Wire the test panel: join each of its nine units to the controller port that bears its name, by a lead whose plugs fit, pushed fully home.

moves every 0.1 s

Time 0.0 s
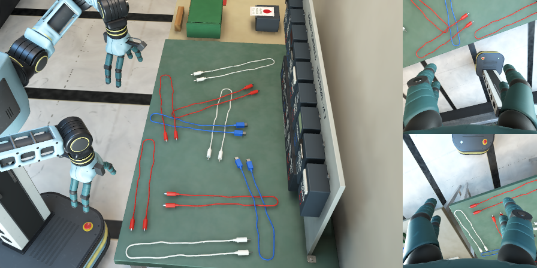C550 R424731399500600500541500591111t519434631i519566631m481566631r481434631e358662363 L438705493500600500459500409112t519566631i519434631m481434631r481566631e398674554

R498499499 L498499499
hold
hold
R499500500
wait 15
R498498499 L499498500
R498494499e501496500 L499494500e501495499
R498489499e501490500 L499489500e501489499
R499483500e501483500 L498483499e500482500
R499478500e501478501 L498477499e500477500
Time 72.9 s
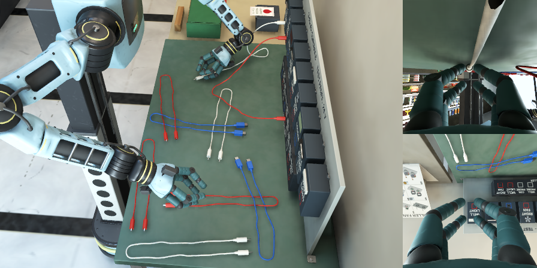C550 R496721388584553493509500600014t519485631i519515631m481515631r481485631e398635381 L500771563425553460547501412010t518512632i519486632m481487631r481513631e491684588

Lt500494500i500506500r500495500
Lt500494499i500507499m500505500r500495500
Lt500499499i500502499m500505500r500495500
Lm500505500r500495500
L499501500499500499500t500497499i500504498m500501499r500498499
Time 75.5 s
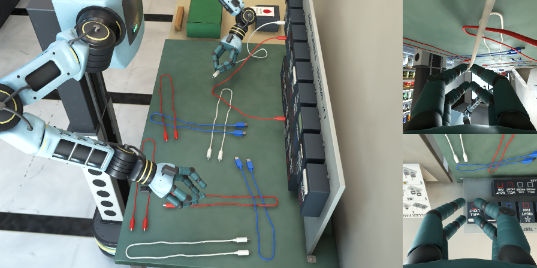C550 R496721388585553493509500600014t519485631i519515631m481515631r481485631e398635382 L517749544456553427586500449002t518507631i519489632m481494630r481506631e485671605

L518498480500465500500
L516499482500465500500
L514500484500465500500
L513500485499465500500
L512500486499465499500
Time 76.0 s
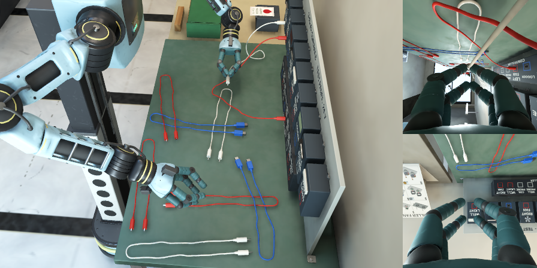C550 R496721388585553493509500600014t519485631i519515631m481515631r481485631e398635381 L525748535498553415600501498002t518507631i519489632m481494630r481506631e476670612

L511501487500465499500
L511501488500465500500
L511501487500465500500
L510501486500465500500
L510502486501465500500
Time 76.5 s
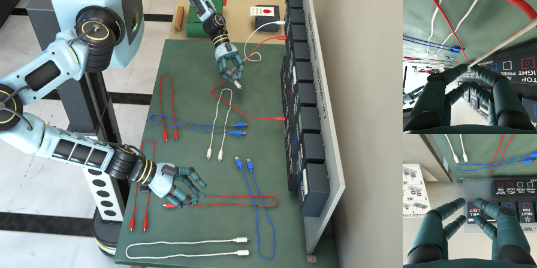C550 R496721388585553492509500600014t519485631i519515631m481515631r481485631e398635381 L531748529540552425588500548002t518507631i519489632m481494630r481506631e468672615

L510502487501465500500
L511502488501465500500e466545479
L511501488500465500500
L511502488500465500500
L513502488500464500500
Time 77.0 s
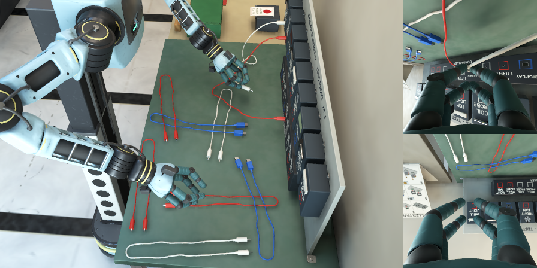C550 R495721388584553492509500600014t519485631i519515631m481515631r481485631e398635381 L537748524572553454554501584002t518507631i519489632m481494630r481506631e456690606

L516503487500465500500
L525506487500467500500
L534509488501471501500
L540511490501480501500
L540512493
